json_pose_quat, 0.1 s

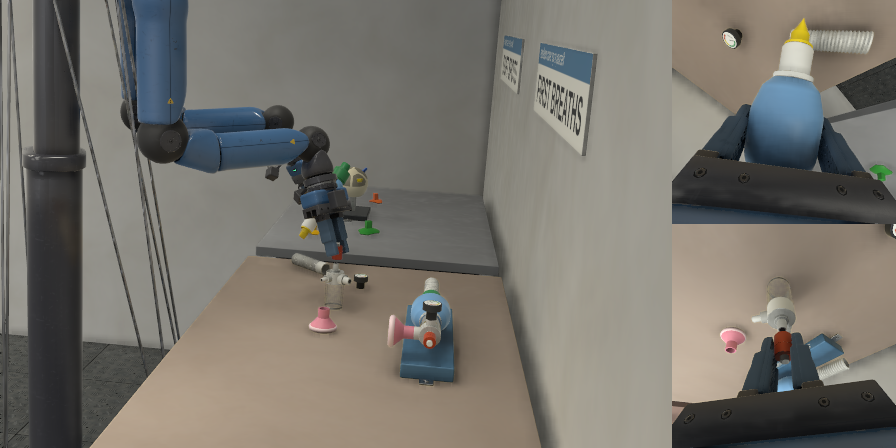R 432 -228 124, 20 -36 -91, 87 49 0, 20. L 490 58 159, 53 -18 -83, -14 95 -29, 74. Base. Camera -130 -2020 589, 29 93 -21, 96 -28 6
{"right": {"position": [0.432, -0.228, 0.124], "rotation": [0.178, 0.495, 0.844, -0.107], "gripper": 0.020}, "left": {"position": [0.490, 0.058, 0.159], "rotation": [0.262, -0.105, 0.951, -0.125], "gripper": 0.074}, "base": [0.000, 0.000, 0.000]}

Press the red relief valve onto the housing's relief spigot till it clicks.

{"right": {"position": [0.432, -0.227, 0.118], "gripper": 0.000}, "left": {"gripper": 0.059}}
